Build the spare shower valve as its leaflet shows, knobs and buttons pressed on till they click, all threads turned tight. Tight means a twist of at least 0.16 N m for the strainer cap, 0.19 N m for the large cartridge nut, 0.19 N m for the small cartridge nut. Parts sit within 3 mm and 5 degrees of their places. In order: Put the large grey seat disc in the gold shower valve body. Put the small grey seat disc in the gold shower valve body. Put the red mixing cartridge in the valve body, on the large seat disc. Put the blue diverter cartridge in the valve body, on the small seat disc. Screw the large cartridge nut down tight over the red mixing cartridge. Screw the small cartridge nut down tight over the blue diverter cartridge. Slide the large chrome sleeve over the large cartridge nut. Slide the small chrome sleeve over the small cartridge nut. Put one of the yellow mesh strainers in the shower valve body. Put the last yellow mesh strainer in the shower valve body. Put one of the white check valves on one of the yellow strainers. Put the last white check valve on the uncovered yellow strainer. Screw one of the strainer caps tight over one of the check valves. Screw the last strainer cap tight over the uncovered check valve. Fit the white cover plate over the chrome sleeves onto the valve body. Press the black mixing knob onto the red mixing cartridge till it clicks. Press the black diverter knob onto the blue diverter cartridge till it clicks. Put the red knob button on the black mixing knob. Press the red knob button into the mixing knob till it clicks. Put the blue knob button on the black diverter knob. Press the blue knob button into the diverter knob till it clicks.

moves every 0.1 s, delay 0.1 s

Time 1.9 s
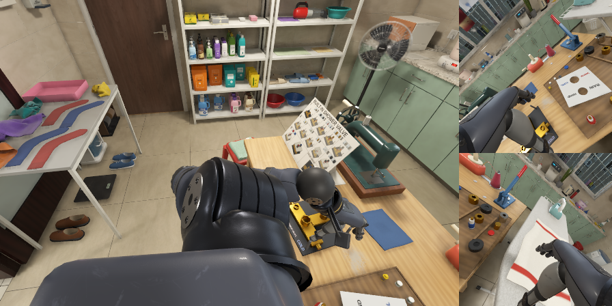C542 R600651144500600500600500507096t515488623i521606624m504606625r487607622l472604602e503634141 L570636319500600500400500493096t515512623i521394624m504394625r487393622l472396602e474614344 E586542

R499484501500503500500 L490491528500496500500
R498479502500504500500 L487484532500495500500
R497477502500505500500 L487477530500495500500
R498474501500505500500 L488470527500496500500
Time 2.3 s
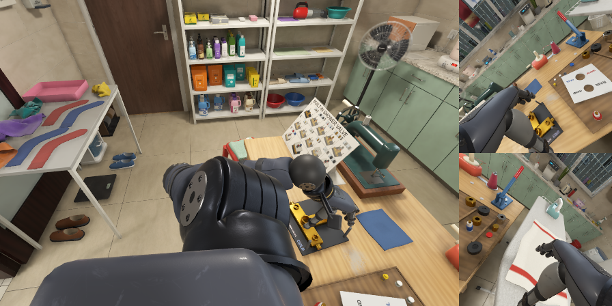C542 R599646144500600500600500503096t515488623i521606624m504606625r487607622l472604602e505634140 L566633328500600500401500488096t515512623i521394624m504394625r487393622l472396602e469611344 E586542

R498473501500505500500 L488465525500496500500
R498472501500506500500 L488461523501496501500
R498471502500506501500 L489458521501497501500
R498470502500506501500 L490456519500497500500
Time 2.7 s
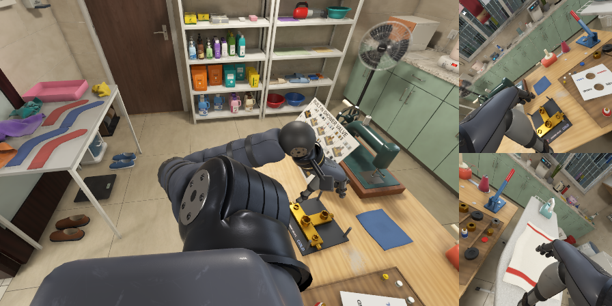C542 R598634145501600500600499495096t515488623i521606624m504606625r487607622l472604602e510633138 L561618339500600500402500481096t515512623i521394624m504394625r487393622l472396602e467607346 E586542

R498470502500506500500 L490456518500497500500
R498470502500506500500e521488483 L491456516500498501500
R498470501500505500500e519480472 L492457513500498501500
R498471501500505500500e518477471 L492459511500498500500e509473519
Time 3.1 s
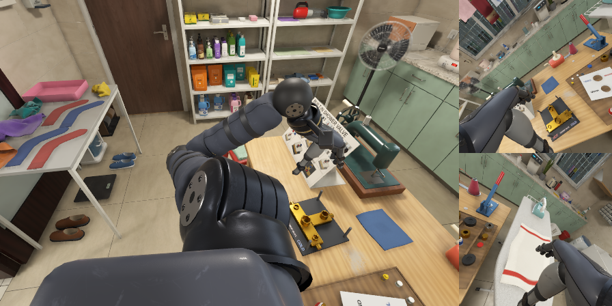C542 R597621146500600500599500486096t515488623i521606624m504606625r487607622l472604602e520630134 L556599347500600500403500478096t515512623i521394624m504394625r487393622l472396602e473602353 E586542

R498473501500506500500e518476475 L493463509500498500500e504471517
R498474501500505501500e518476477 L495468508e504473514
R498476502500504501500e516476479 L496474506e503477511
R498479502500504500500e513476480 L498482504e503484507
